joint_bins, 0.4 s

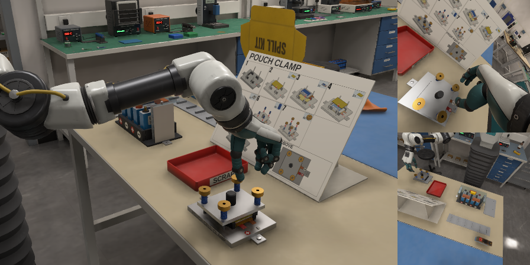R joints 29 45 67 52 -67 -22, 523 -567 126, 0 -1 -100, 100 6 0, 41, tips 15 19 124, 24 75 125, 6 74 125, -10 40 66, -21 39 59. Torso joints 415. Base. Camera 48 -1098 514, 50 77 -40, 83 -55 -1

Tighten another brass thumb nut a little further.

127 145 109 191 97 26 107 128 128 128 128 128 128 128 128 128 128 128 128 128 128 128 128 128 128 128
